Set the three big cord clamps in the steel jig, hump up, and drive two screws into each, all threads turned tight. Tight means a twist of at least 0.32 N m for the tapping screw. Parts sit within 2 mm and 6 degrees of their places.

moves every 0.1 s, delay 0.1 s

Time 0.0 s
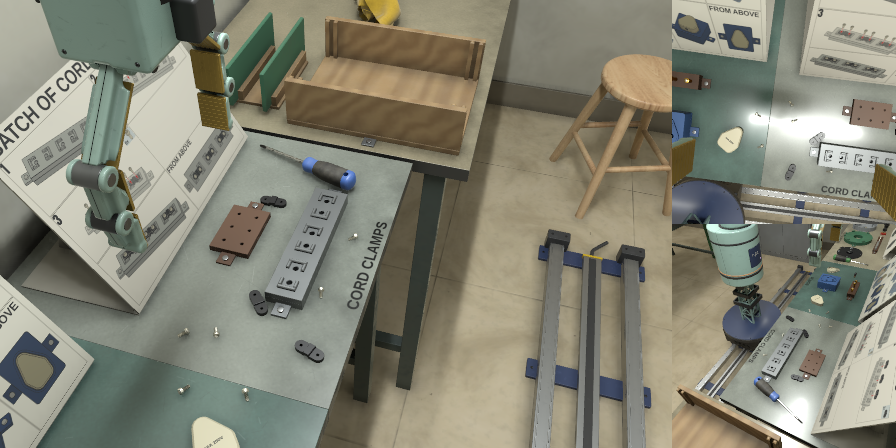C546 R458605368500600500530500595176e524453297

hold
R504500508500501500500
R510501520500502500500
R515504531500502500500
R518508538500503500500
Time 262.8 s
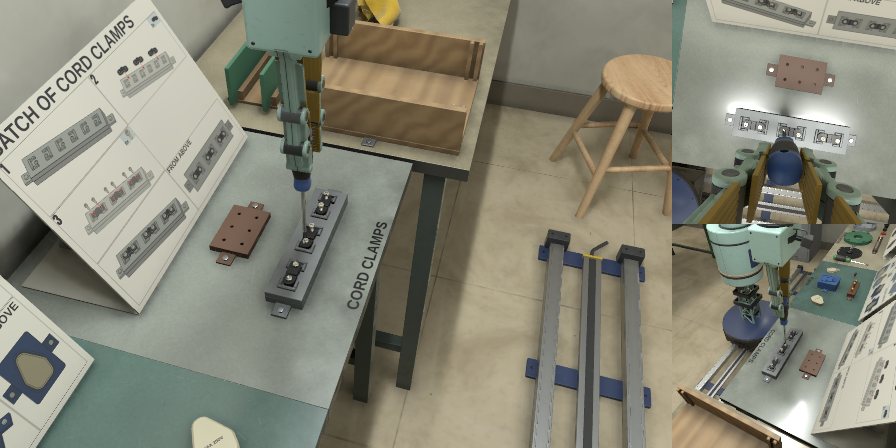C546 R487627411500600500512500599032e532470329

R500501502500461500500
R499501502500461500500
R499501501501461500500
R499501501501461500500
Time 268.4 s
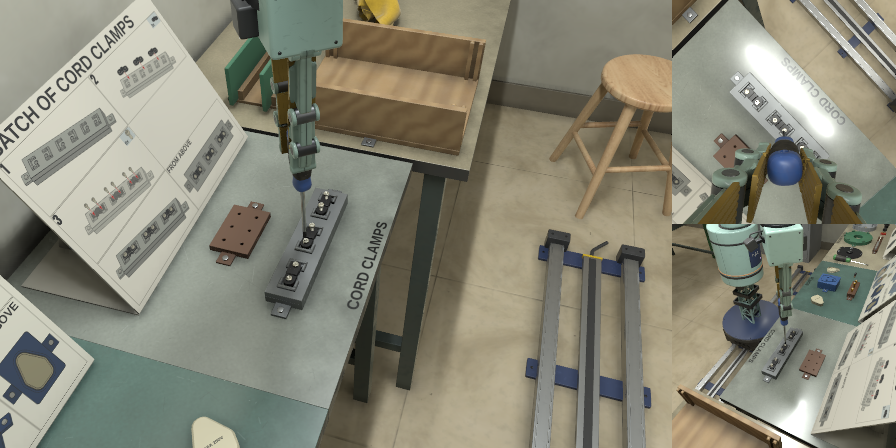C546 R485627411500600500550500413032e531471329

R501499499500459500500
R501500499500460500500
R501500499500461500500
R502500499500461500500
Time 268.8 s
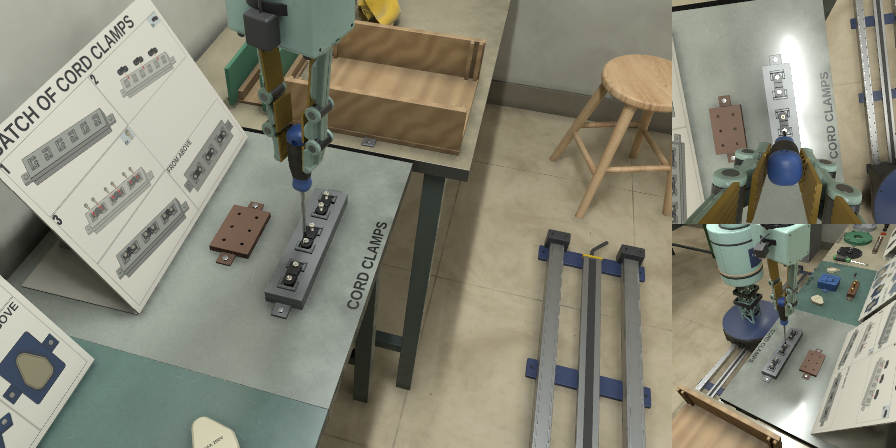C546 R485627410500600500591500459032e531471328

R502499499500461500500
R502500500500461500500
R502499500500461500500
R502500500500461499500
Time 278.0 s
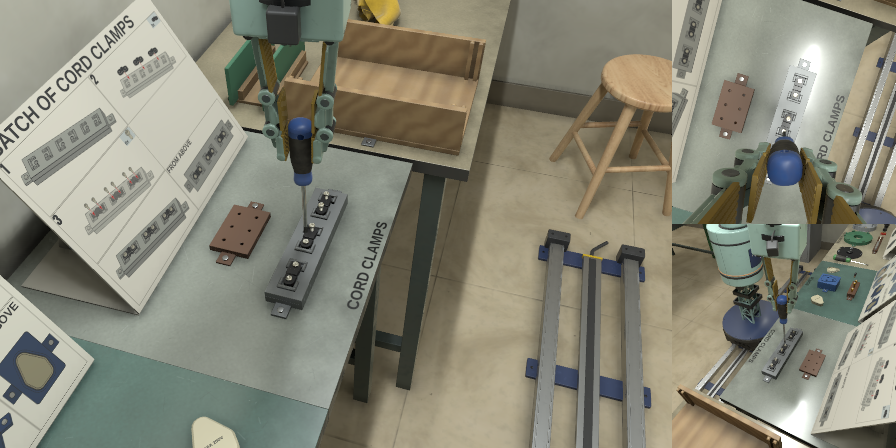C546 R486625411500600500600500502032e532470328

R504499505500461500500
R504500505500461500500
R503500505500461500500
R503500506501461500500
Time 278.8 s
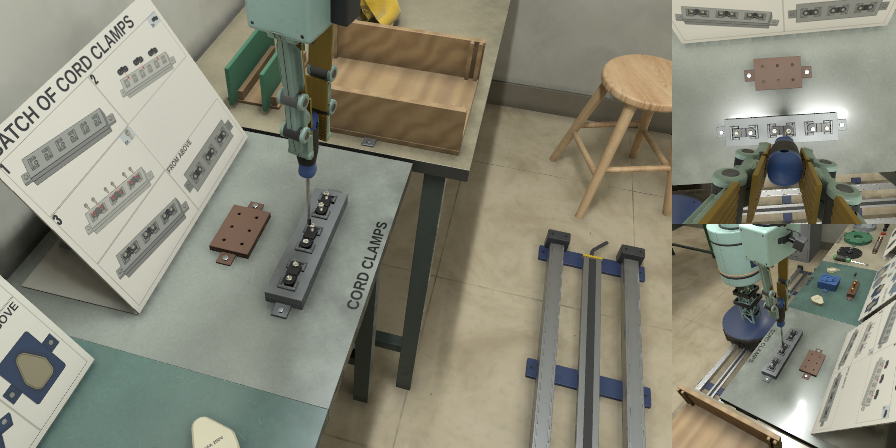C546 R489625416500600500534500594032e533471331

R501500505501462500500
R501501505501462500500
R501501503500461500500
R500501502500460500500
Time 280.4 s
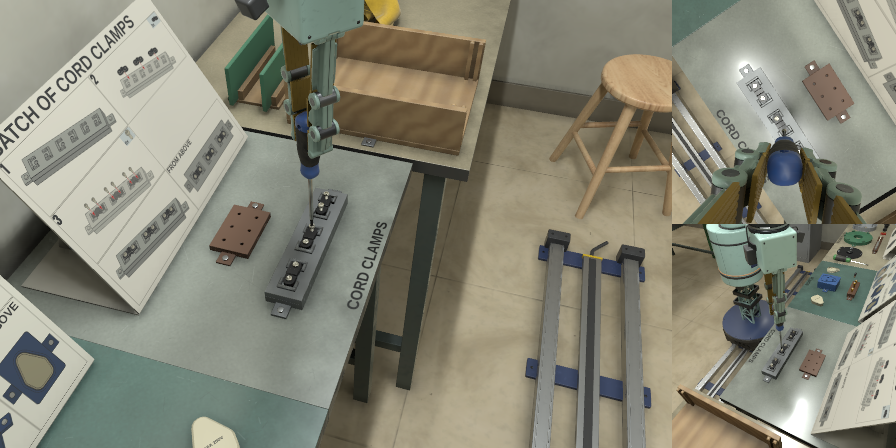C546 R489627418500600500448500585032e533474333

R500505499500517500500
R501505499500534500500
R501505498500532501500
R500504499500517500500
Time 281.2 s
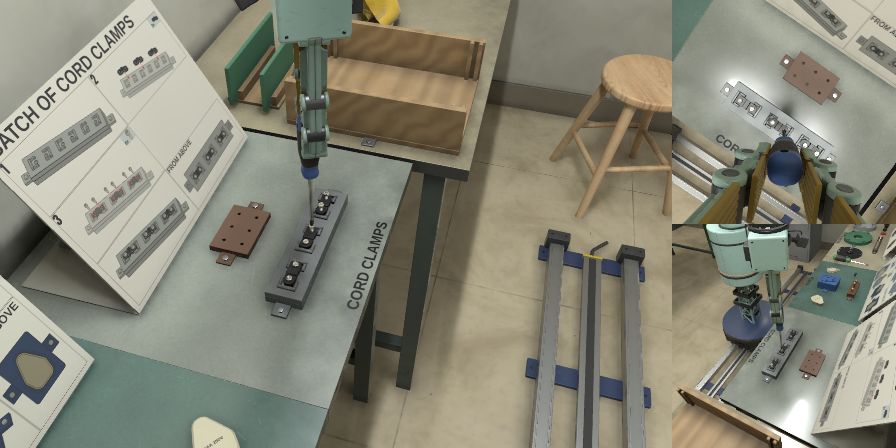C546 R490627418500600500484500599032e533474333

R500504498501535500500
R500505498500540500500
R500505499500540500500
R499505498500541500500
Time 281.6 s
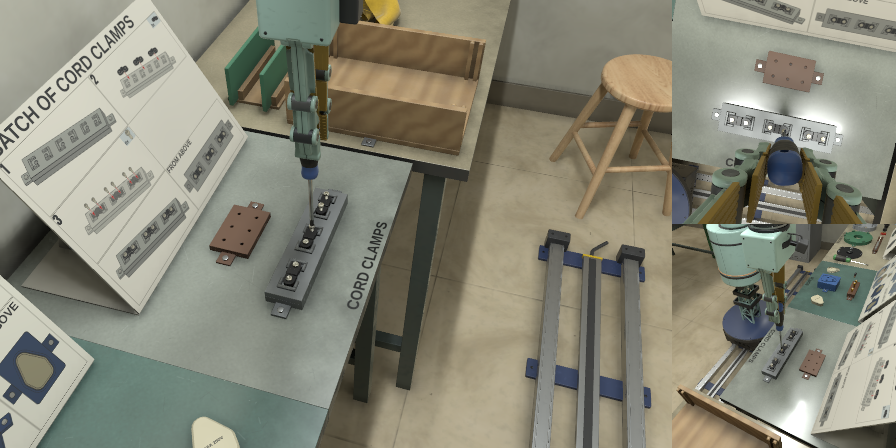C546 R490627417500600500537500593032e533473333

R499505498501541500500
R499505498500541500500
R499505499500541501500
R499505499500541501500
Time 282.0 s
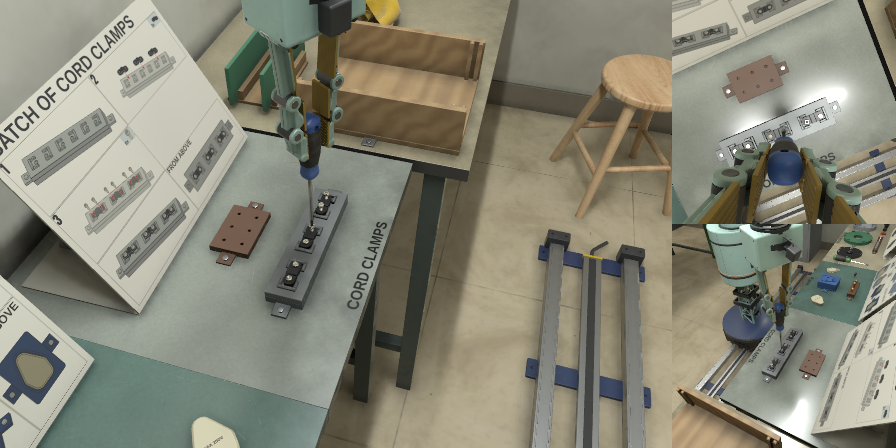C546 R489627417500600501584499555032e533473332

R499505499500541501500
R498505499500541500500
R498505499500541500500
R498505500500541501500
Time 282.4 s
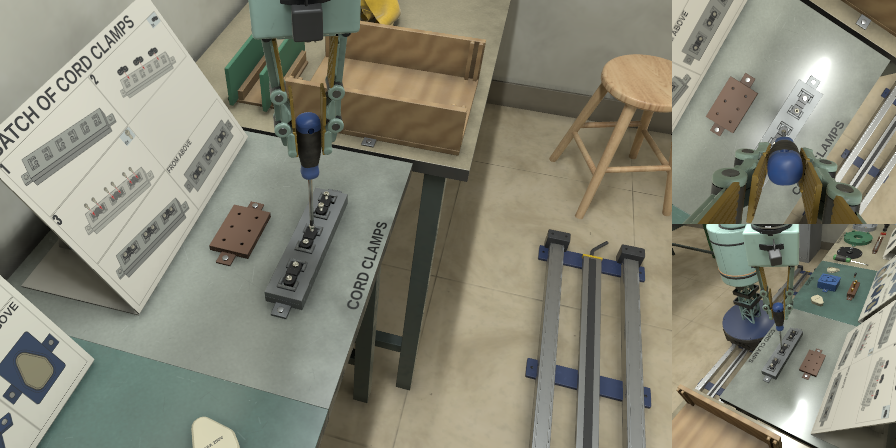C546 R488627417501600501600499497032e532473332

R499505500500541501500
R499505501500541501500
R499505500500541501500
R499505501500540501500
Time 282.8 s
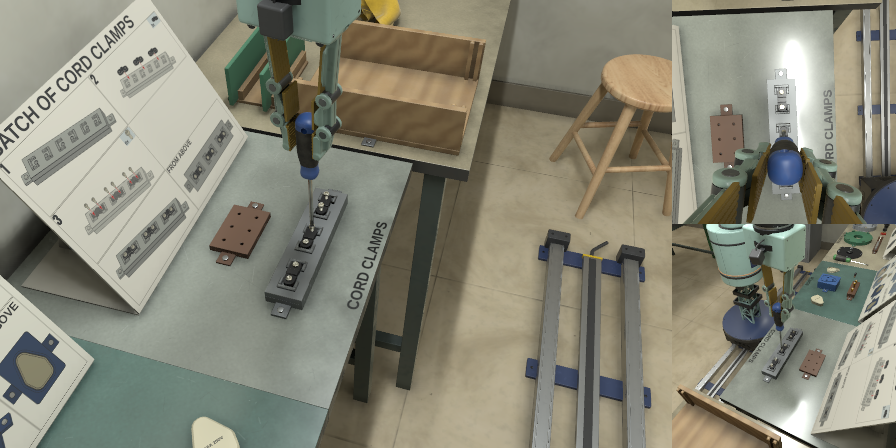C546 R488627417501600500581499441032e532474332

R499505501500541501500
R499505501500541501500
R499505501501541501500
R499505502501542501500
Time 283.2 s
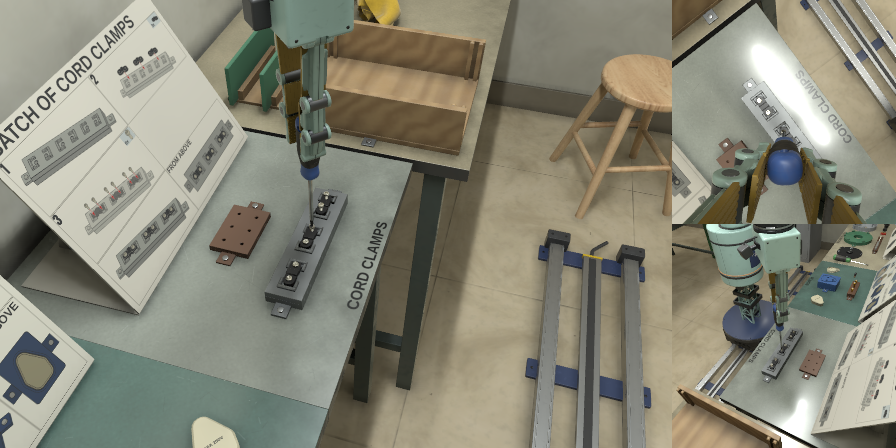C546 R487627417501600500533500406032e531474332

R499505502500542501500
R500505502501542501500
R500505502501541501500
R501505502501541501500
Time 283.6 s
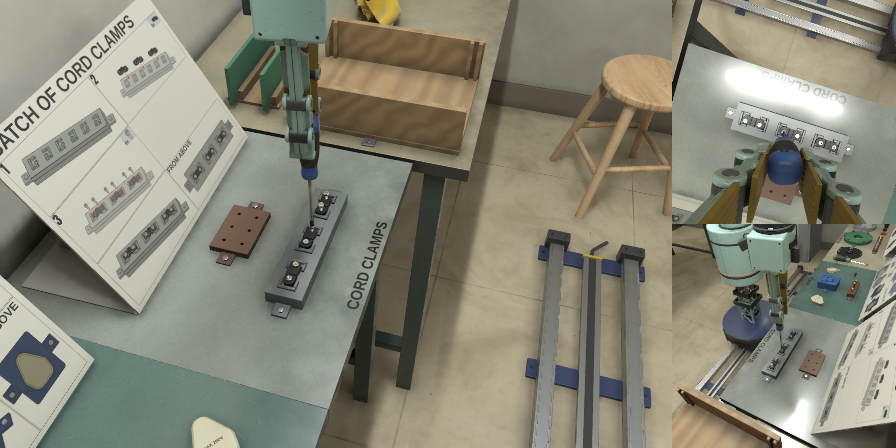C546 R487627418501600500479500402032e531475333

R501505502501542501500
R501505501501538500500
R500505501501522500500
hold
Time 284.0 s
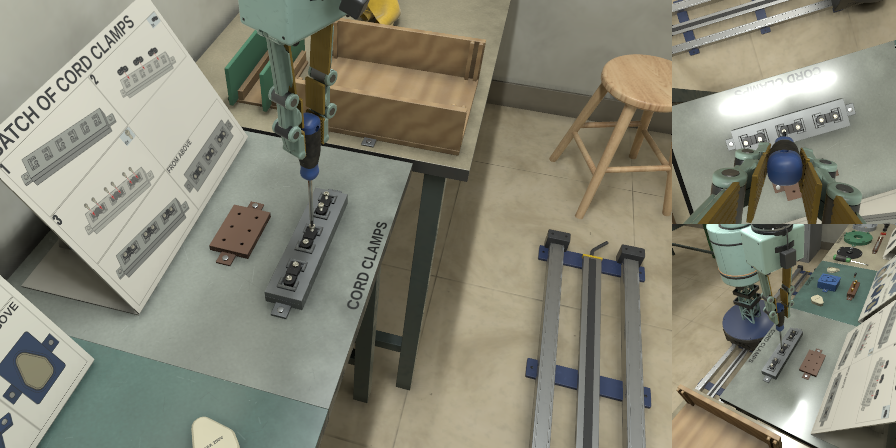C546 R487627419500600500431500428032e532475333

hold
hold
R500499500500496500500
R500494500500488500500
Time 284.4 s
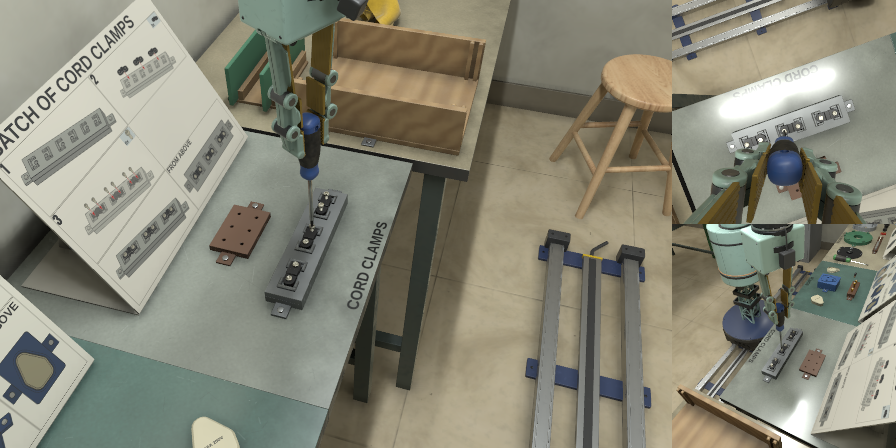C546 R487627419500600500431500428032e532475333

R499493499500475500500
R499496498500464500500
R499500498500460500500
R500500498500460500500
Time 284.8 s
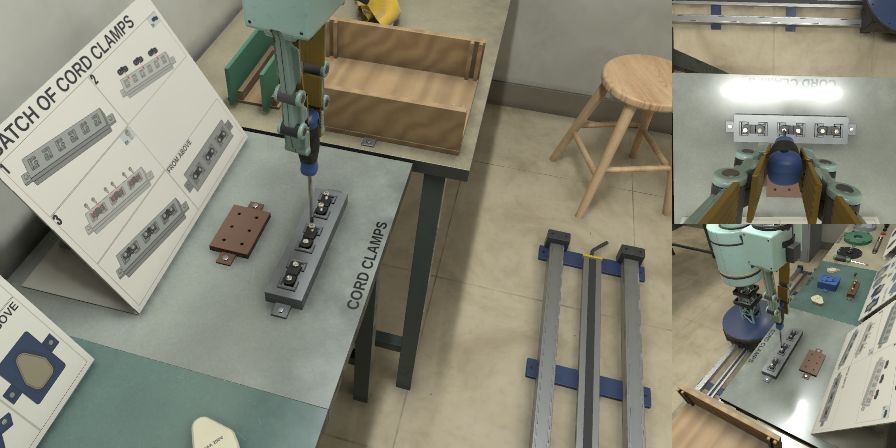C546 R487626418500600500474500403032e532473332

R500499498500460500500
R500499498500460500500
R500499498500461500500
R500500499500461500500
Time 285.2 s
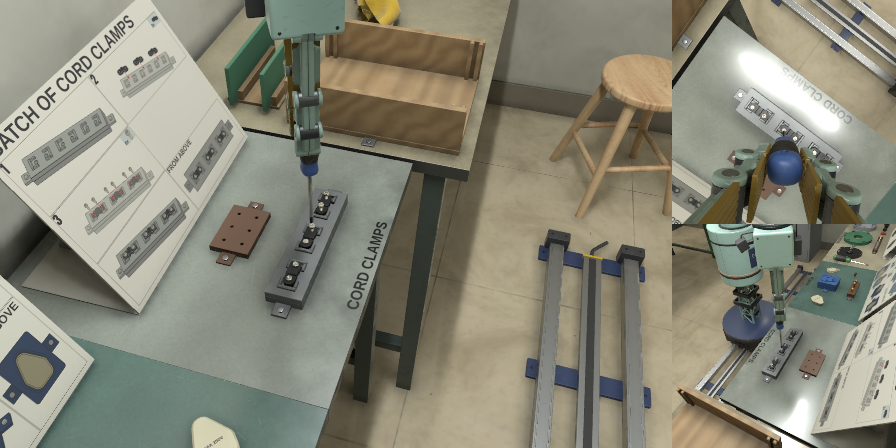C546 R487625417500600500535500406032e532473332

R501500499500461499500
R502500499500461499500
R502500499500461500500
R502500499500461500500
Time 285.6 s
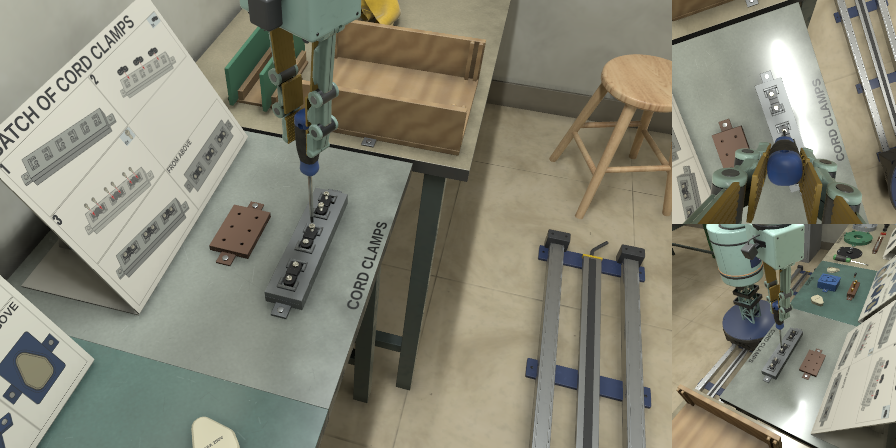C546 R488626417500600500582500443032e532472331

R501500499500461500500
R501500499500461500500
R502500500500461499500
R502500500500461499500
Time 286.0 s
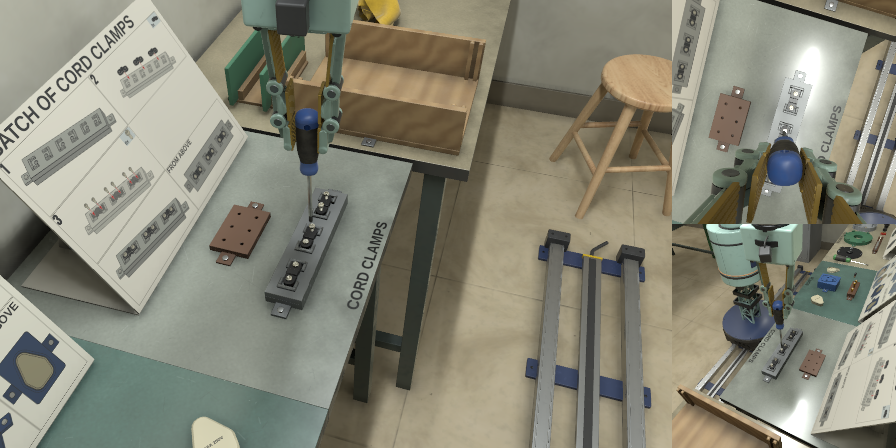C546 R488626417500600501600500500032e533472331

R502500500499461500500
R502500500500461500500
R502500501500461500500
R501499501500461500500
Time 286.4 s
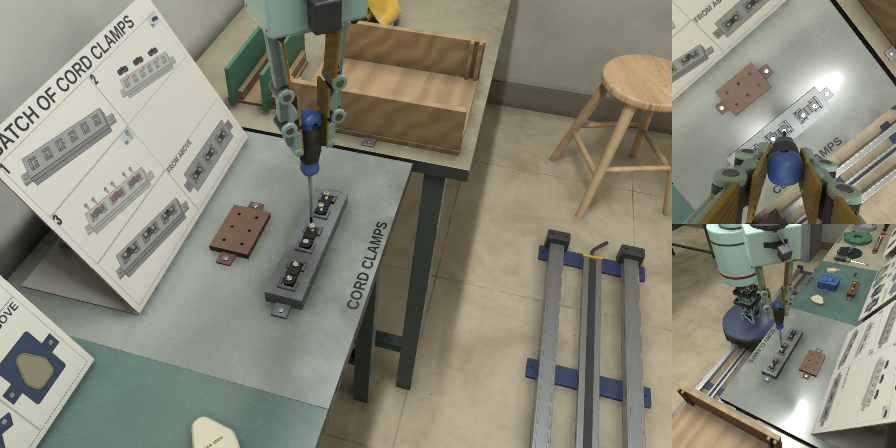C546 R489626417500600500582500557032e533472331

R501500502500462500500
R501500501500461500500
R501500501500461500500
R501500502500461500500
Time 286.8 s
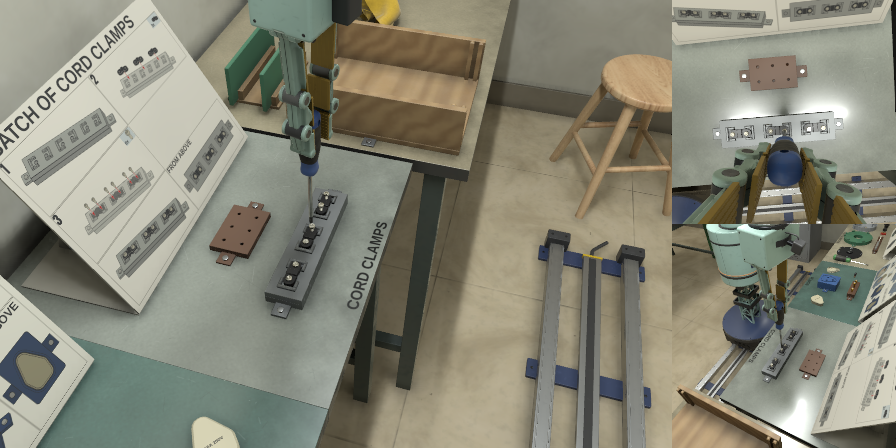C546 R490626417500600500543500590032e534472332

R500500502501461500500
R500500502501461500500
R500500501500461500500
R499501502500461500500
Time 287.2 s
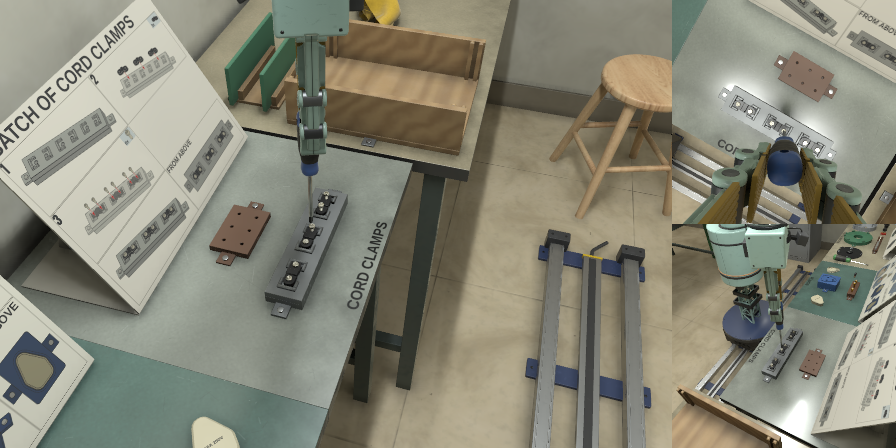C546 R490626418500600501484499599032e534472332

R499502502500461500500
R499501501500461500500
R499501501500460500500
R499502501501469500500
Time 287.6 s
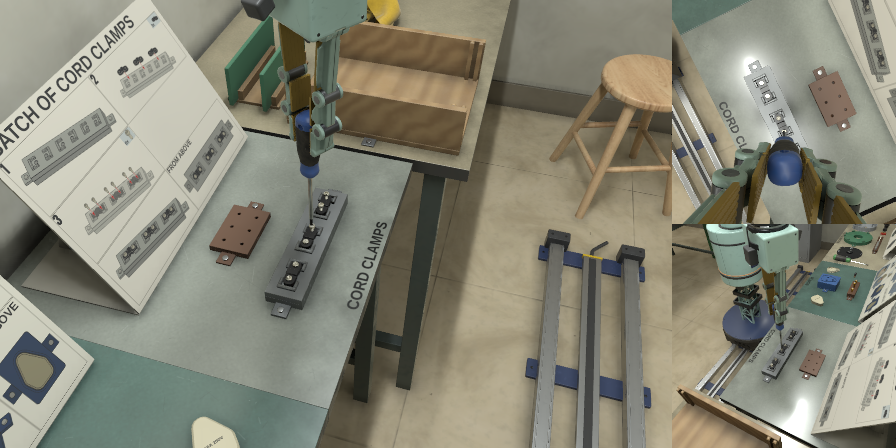C546 R489627419500600500431500572032e533473333

R499506501501488500500
R500506500500508500500
R501504499500526500500
R502505498500537500500
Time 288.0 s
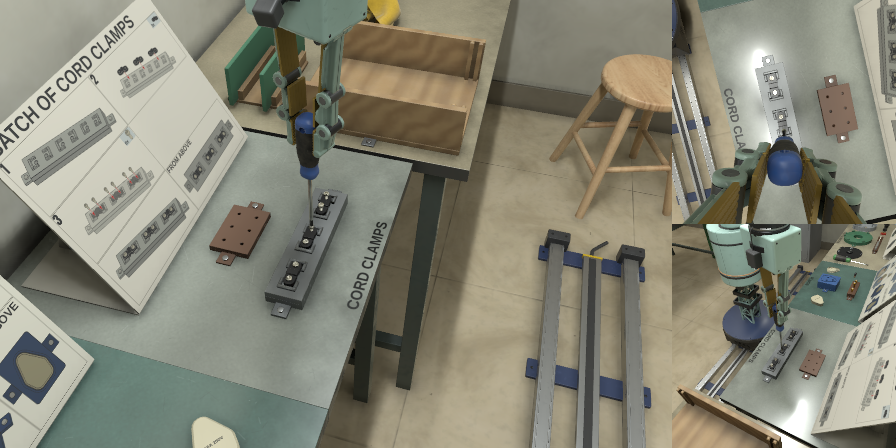C546 R489627419500600500429500571032e533474333

R501505499500540500500
R500505499500541500500
R500505498500542500500
R500505498501542501500
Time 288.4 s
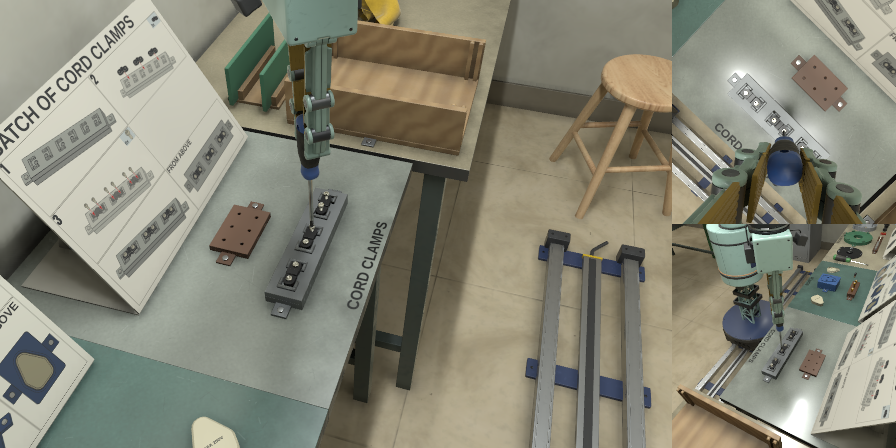C546 R490627418501600500482500598032e533474333

R500505498500541501500
R500505498500541501500
R500505498500542500500
R499505498500542500500
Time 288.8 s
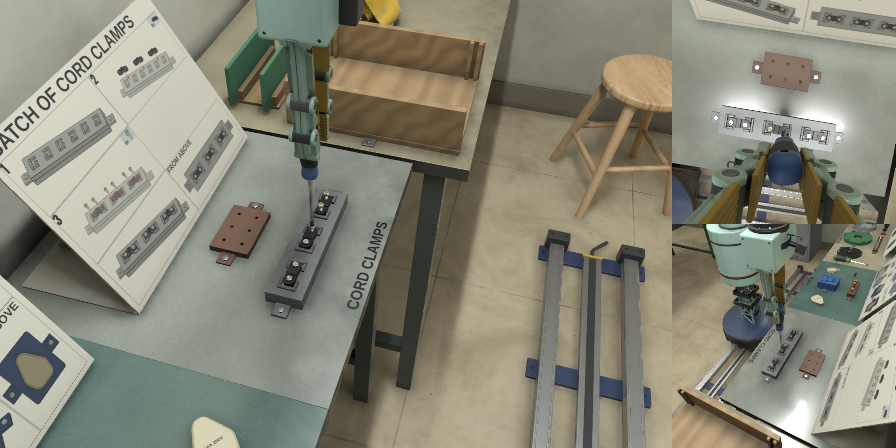C546 R490628417500600501542499591032e533473332

R499505499500541500500
R499505499500541500500
R499505498500541501500
R499505498500541501500
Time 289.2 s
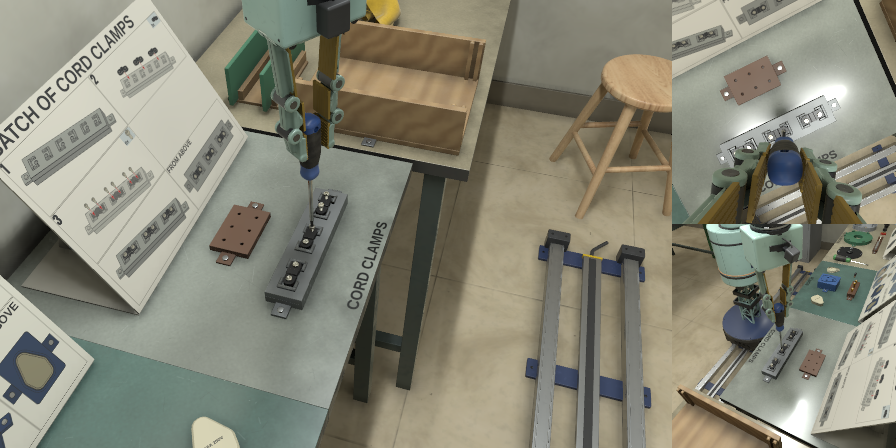C546 R489628417500600501586499551032e533473332

R499505499500542500500
R498505500499542500500
R498505500500541501500
R499505499500541501500
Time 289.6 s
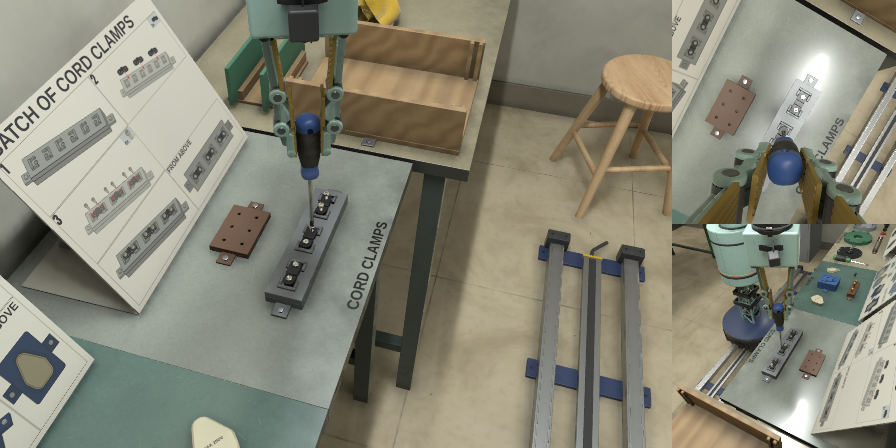C546 R488628417501600500600499500032e532473332

R498505500500541501500
R498505500500541501500
R498505500500542501500
R499505501500542501500
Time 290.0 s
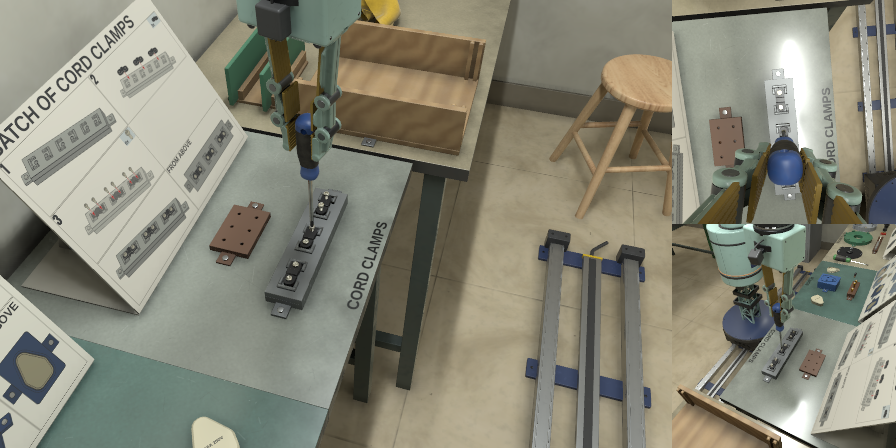C546 R488628417501600501577500436032e531474332

R499505502500541501500
R499505501501541502500
R499505501501542501500
R499505502500542501500
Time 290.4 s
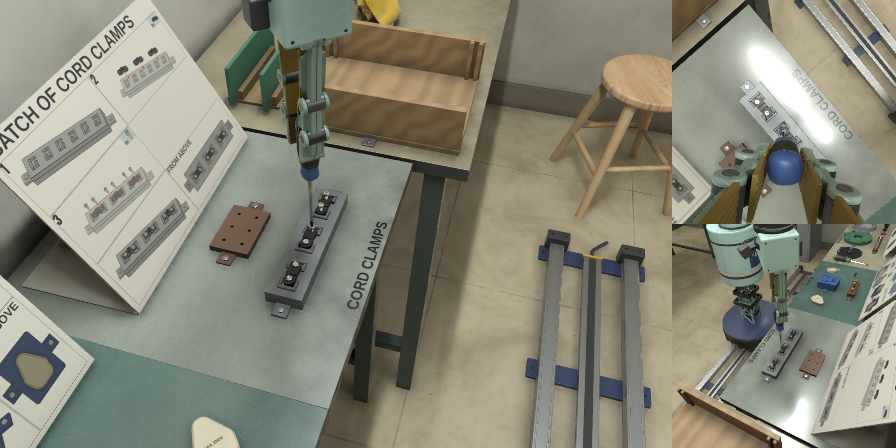C546 R487628417501600500527500404032e531474333

R500505502500541501500
R501505502501541501500
R500505502501541501500
R500505502501542500500
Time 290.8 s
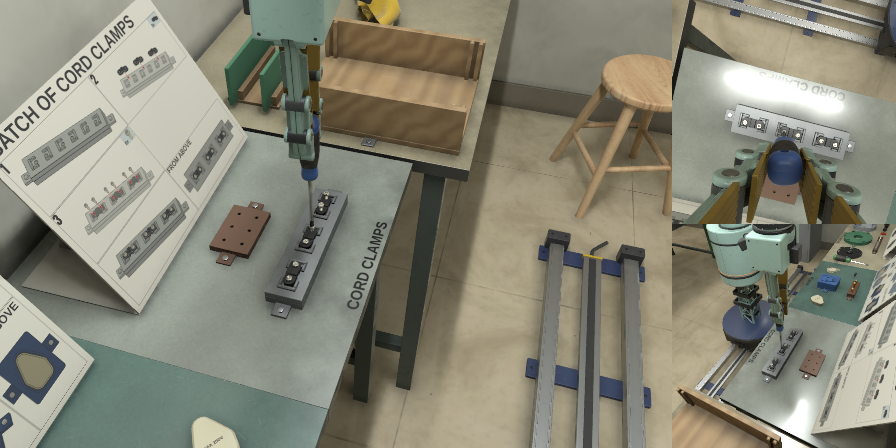C546 R487628418500600500474500403032e532475333

R501505501501542500500
R501505501501532501500
R501505501501516501500
R500505500500505500500
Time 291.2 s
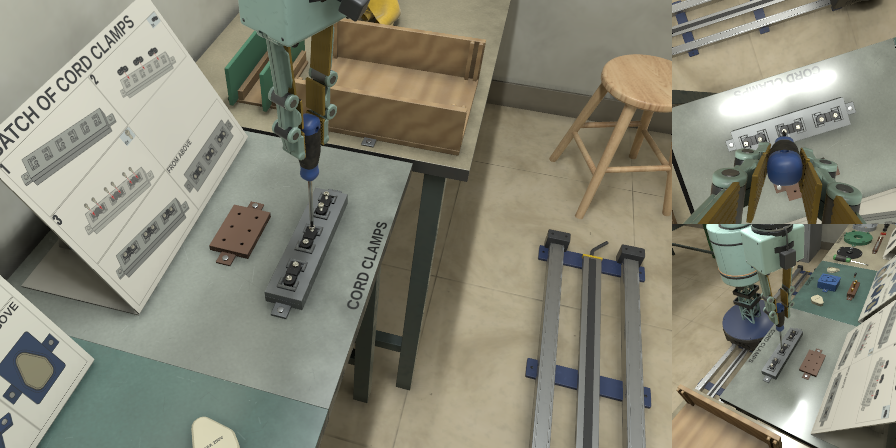C546 R488628419499600500430500428032e532475333

hold
hold
R500499500500496500500
R499494500500488500500
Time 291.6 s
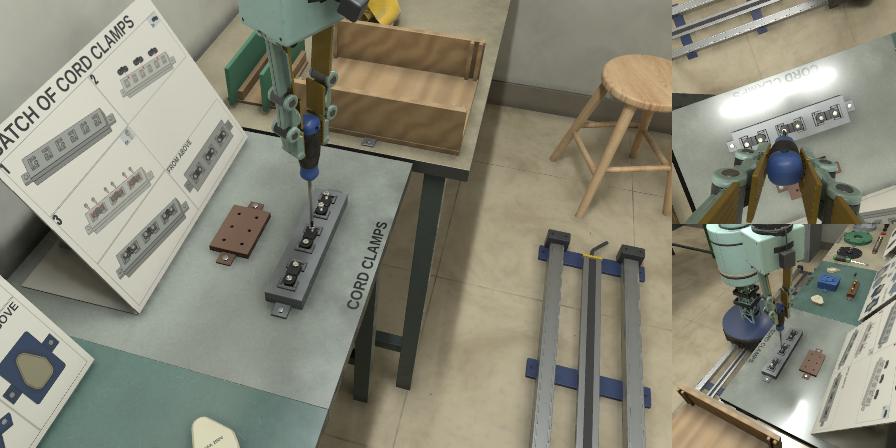C546 R487628419500600500431500428032e532474333

R499493499500476500500
R499496499500465500500
R499500498500460499500
R499500498500459499500
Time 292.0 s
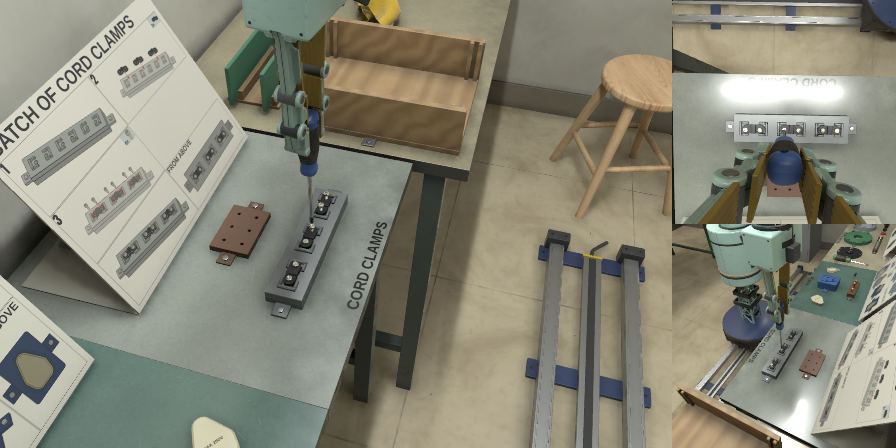C546 R487626418500600500474500403032e532474332

R500499498500460500500
R501499498499460500500
R501500498499461500500
R500500499500461500500
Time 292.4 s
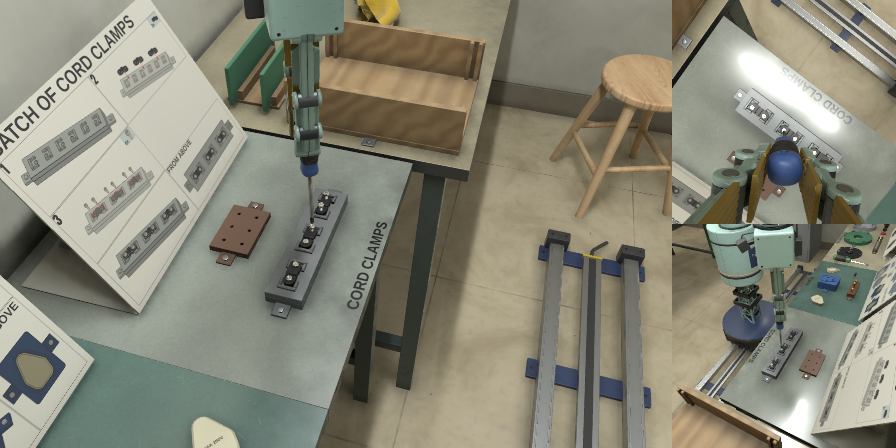C546 R487626417500600500535500406032e532473332

R501500499500461500500
R501499498500461500500
R502500498500461500500
R502500499500461500500
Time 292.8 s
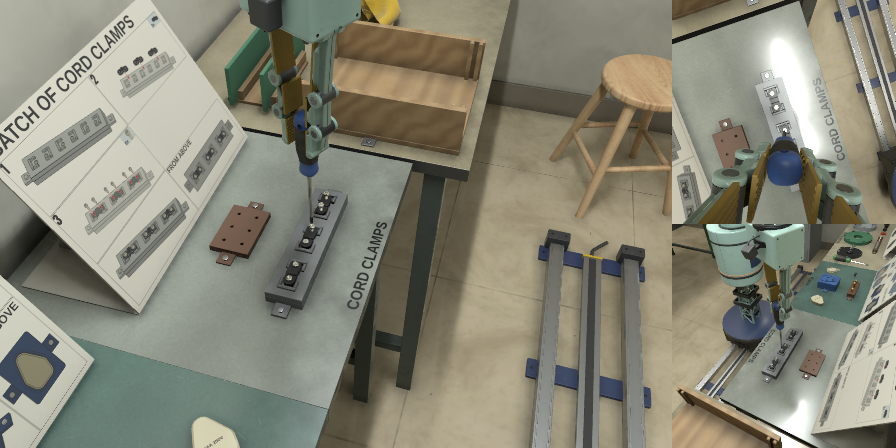C546 R487626417500600500577500437032e532473331

R502500499500461500500
R502500499500461499500
R502500500500461499500
R502500500500461500500
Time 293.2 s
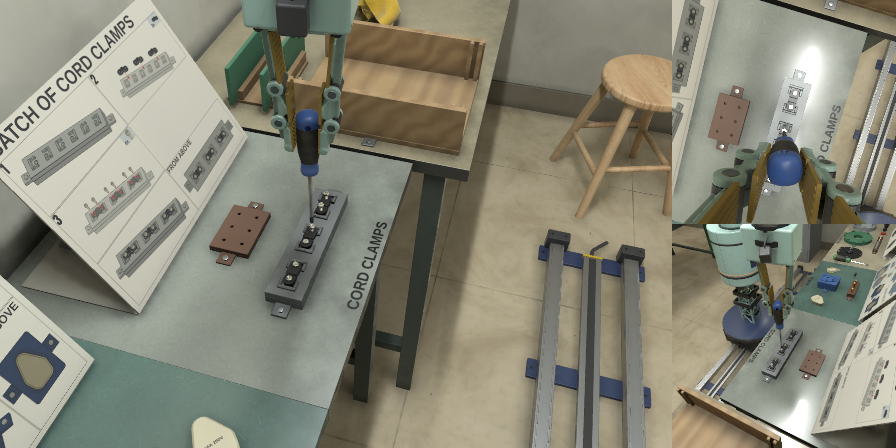C546 R488626416500600501600500500032e533472331

R502500500500461500500
R502500501500461500500
R501500501500461500500
R502500501500462500500
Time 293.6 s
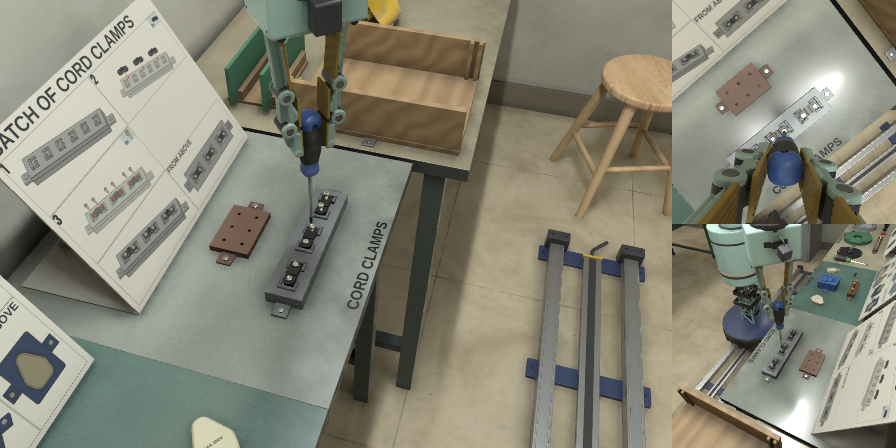C546 R489626417500600500582500557032e533472331

R501499501500462500500
R501500502500461499500
R501500502500461499500
R501500502500461500500
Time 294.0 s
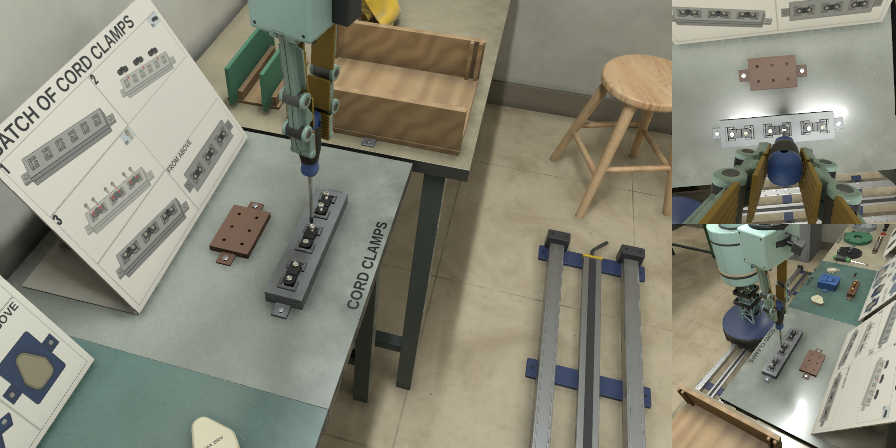C546 R490626417500600500536500593032e533473332

R500500502500461500500
R500500502500461500500
R500500502500461500500
R500500502500461500500
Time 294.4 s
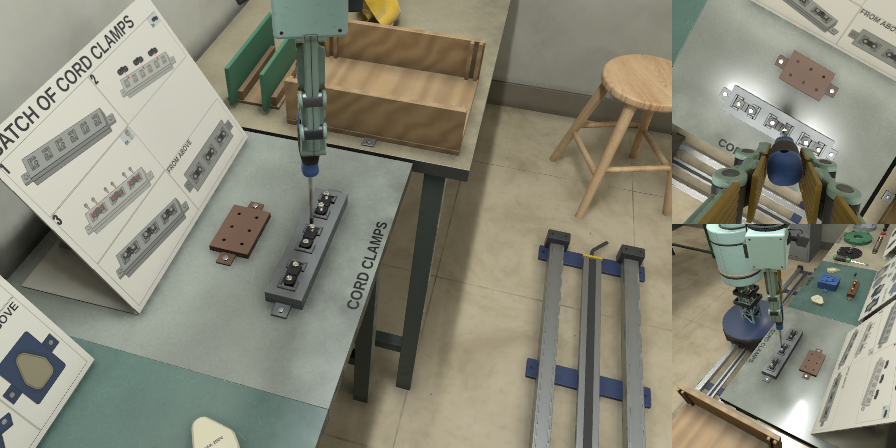C546 R490626418500600500484500599032e533473332

R499502502500461500500
R498502502501460500500
R498501502501460501500
R499502501500469500500
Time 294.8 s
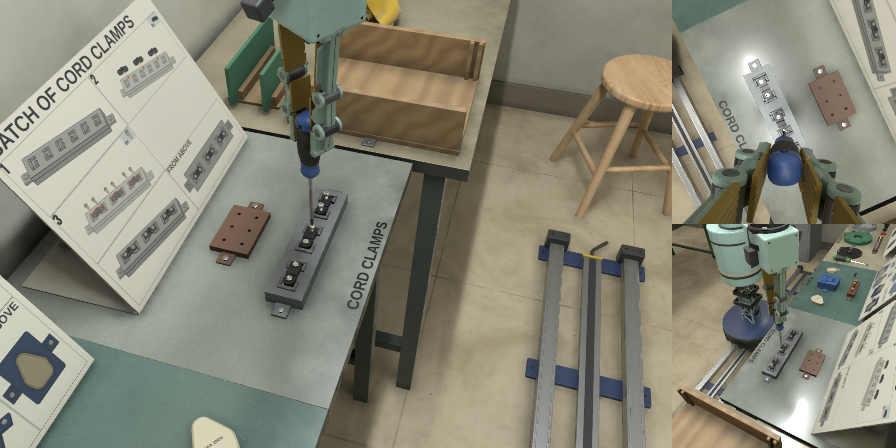C546 R489627419500600500430500572032e533474333

R500506500500488500500
R500507499500508500500
R501504499500526500500
R501505499500537500500
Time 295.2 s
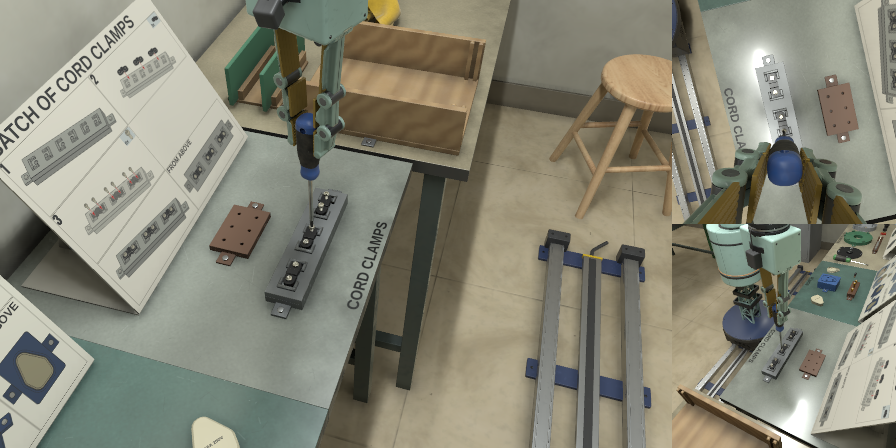C546 R489628419500600500429500571032e533474333

R501505499500541501500
R501505498500541501500
R501505498500541500500
R500505498500541500500
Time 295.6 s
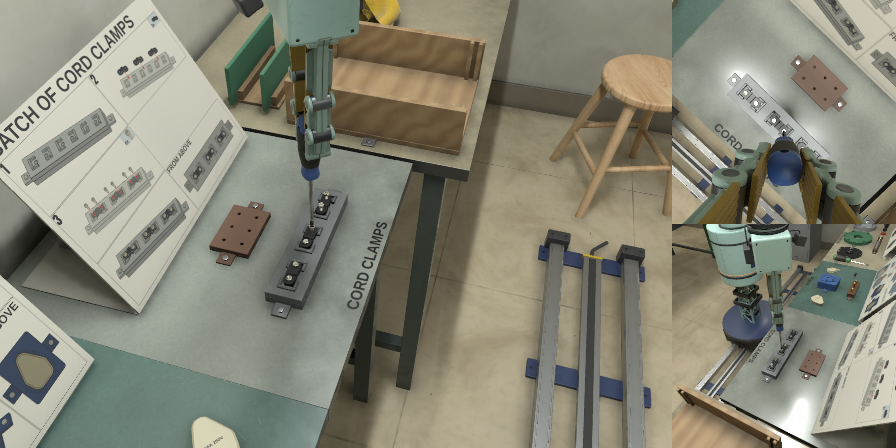C546 R490628418500600500474500597032e533474333

R500505498500542500500
R500505498500542500500
R499505498500541500500
R499505498501541500500
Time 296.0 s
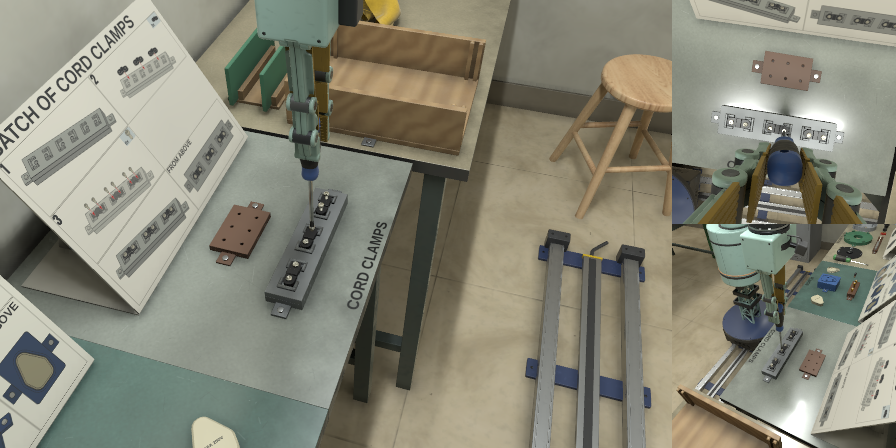C546 R490628417500600500542500591032e533474333

R499505498500541500500
R499505498500542501500
R499505498500542501500
R499505498500541500500
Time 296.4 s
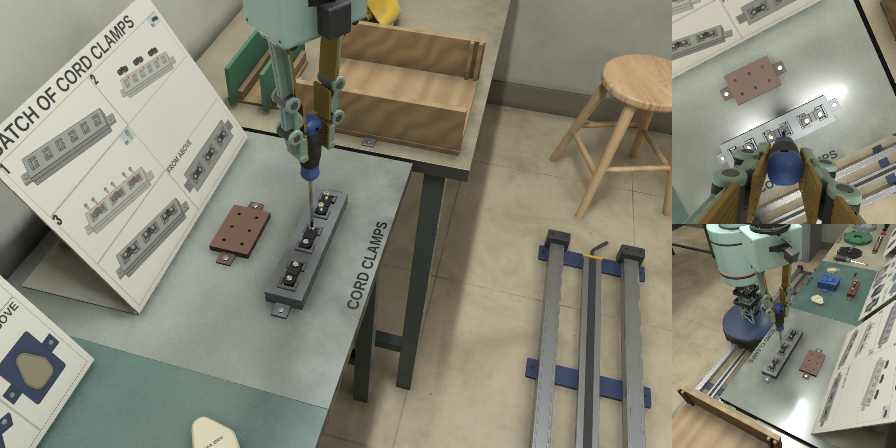C546 R489628417500600501586500551032e533473332

R498505499500541500500
R498505500499541501500
R498505500500542501500
R498505500500542501500
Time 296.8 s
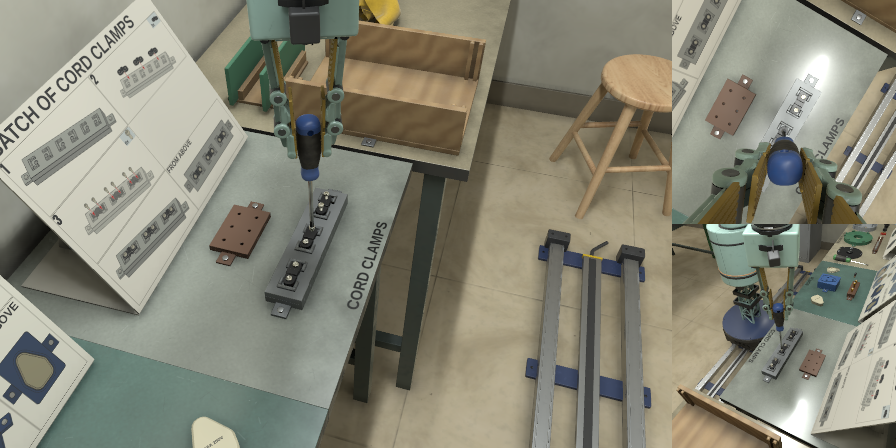C546 R488628417501600500600499492032e532473332

R498505500500541501500
R499505501500541501500
R499505501500541501500
R499505500500541501500
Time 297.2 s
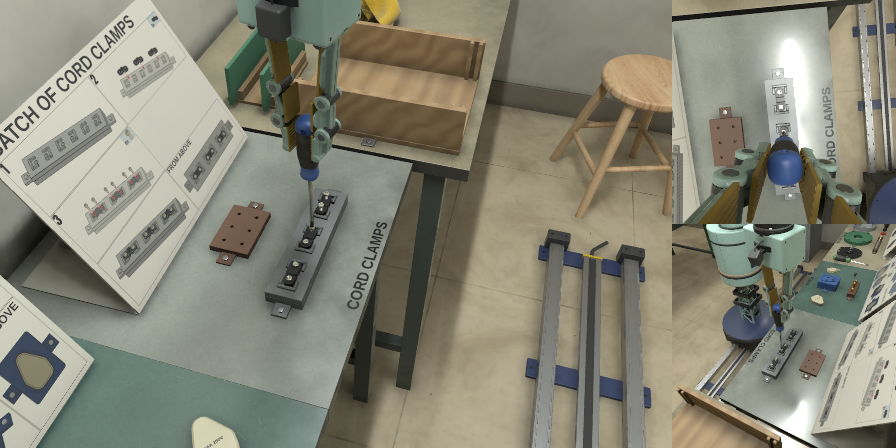C546 R488628417501600500582499442032e532474332

R499505501500542501500
R499505501500542501500
R499505501500541501500
R499505501500541501500
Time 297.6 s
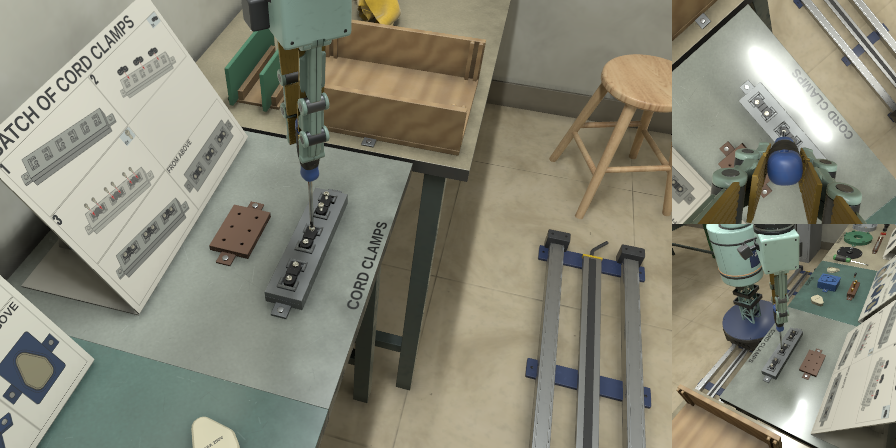C546 R487628417501600500527500404032e531474333

R499505502500542501500
R500505502500542501500
R500505502501541501500
R501505502501541501500
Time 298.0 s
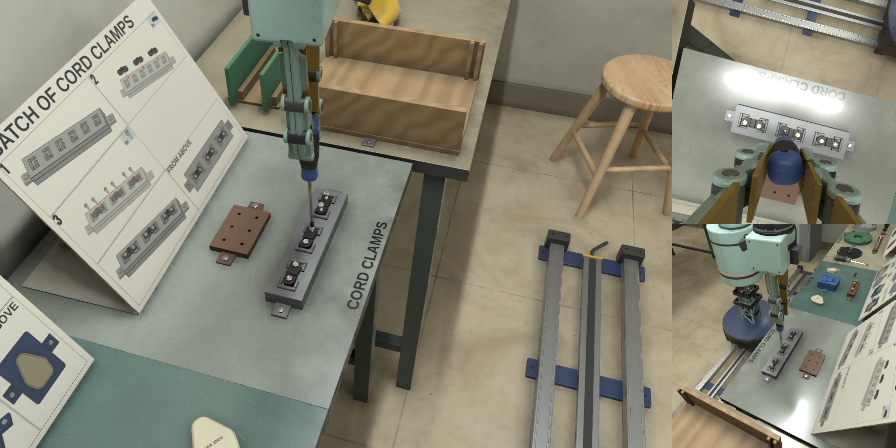C546 R487628418500600500474500403032e531475333

R501505502500541500500
R501505501500532500500
R500505500501517500500
hold
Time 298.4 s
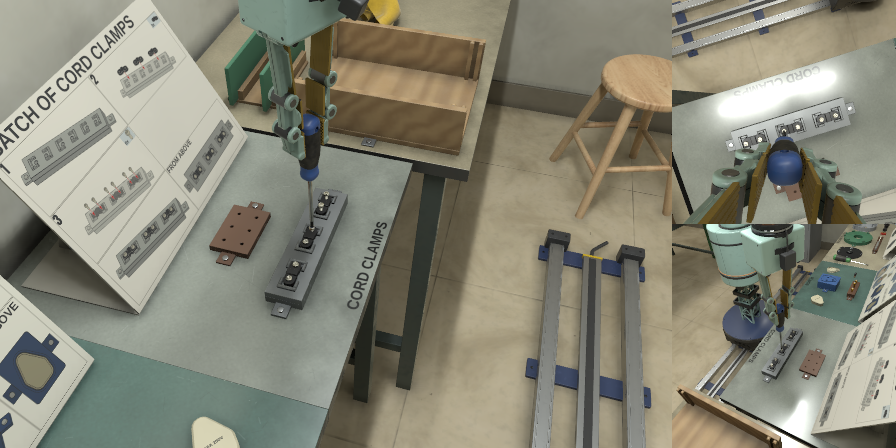C546 R487628419500600500430500428032e532475334

hold
hold
R500499500500495500500
R500494500500487500500
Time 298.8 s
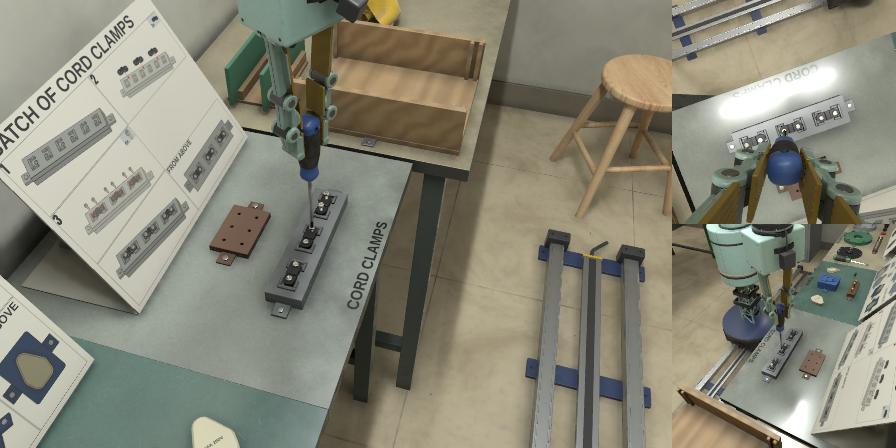C546 R487628419500600500431500428032e532475334

R499493499500476500500
R499496498500465500500
R499500498500460500500
R499500498500460500500
